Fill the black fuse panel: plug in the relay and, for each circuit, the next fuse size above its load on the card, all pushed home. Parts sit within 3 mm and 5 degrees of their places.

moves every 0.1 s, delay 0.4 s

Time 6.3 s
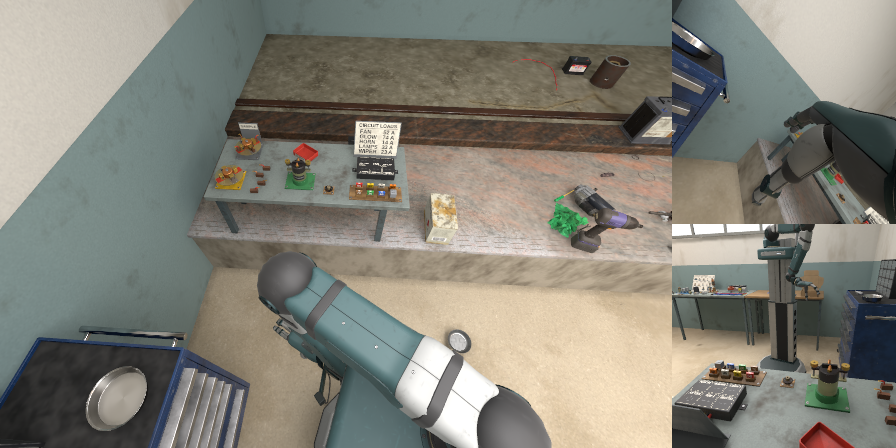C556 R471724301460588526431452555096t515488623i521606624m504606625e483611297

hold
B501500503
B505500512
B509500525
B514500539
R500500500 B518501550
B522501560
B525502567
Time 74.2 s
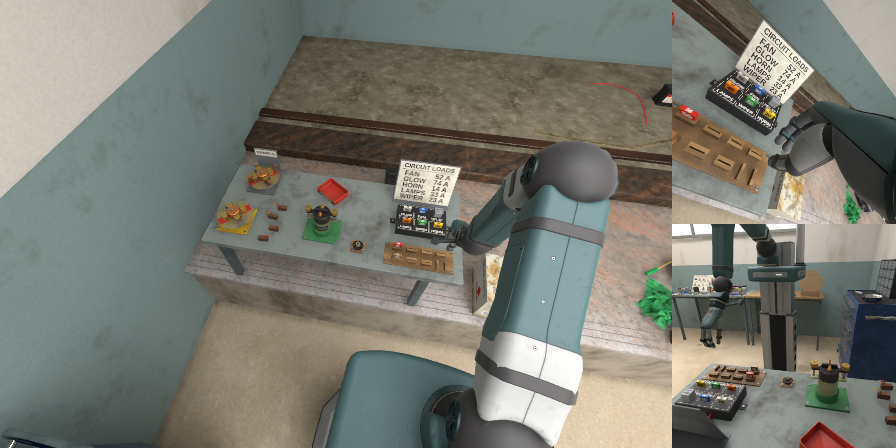C556 R594708373500600500534500594018t515531625i522563625m504563626e578572317

hold
hold
hold
hold
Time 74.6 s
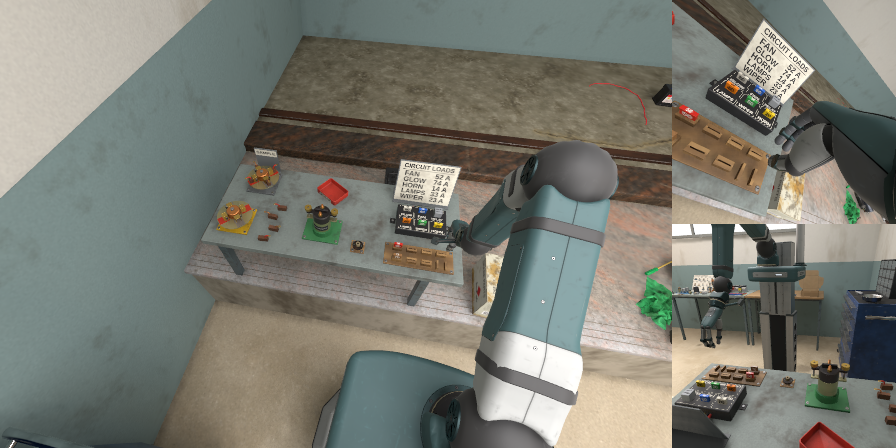C556 R594708373500600500534500594018t515531625i522563625m504563626e578572317

done
